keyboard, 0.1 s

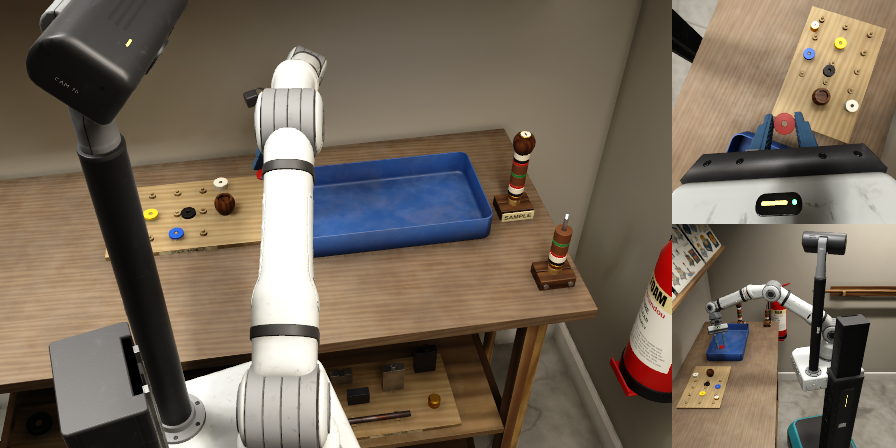R -166 974 1227, -41 88 -25, -54 -1 84, 30. Base. Camera 1138, -1 68 74, 100 2 0

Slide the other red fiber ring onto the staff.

> d21 r2 s6 q4 x30
